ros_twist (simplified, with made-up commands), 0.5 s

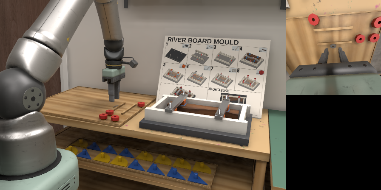R 577 38 51, 0 0 -100, -100 0 0, 33. Base. Camera -430 -472 375, 90 35 -27, 36 -93 2

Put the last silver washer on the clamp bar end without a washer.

twist: {linear: {x: 0.001, y: 0.002, z: -0.048}, angular: {x: 0.00, y: 0.00, z: 0.00}}
gripper: {position: 0.033}
cmd_vel: {linear: {x: 0.000, y: 0.000}, angular: {z: 0.000}}
